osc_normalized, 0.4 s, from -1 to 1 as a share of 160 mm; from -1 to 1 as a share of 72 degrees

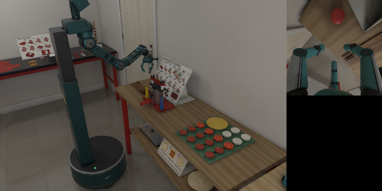R 637 77 104, -1 0 -100, -95 -31 1, 60, tips 0 -38 152, 33 19 153, -33 19 152. Base. Camera -345 -1714 906, 40 79 -46, 88 -48 -5

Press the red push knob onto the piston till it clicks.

[0.222, -0.115, -0.089, -0.002, -0.002, -0.025, 0.19, 0.000, 0.000, 0.000, 0.000, 0.000, 0.000, 0.000, 0.000, 0.000, 0.000, 0.000, 0.000]
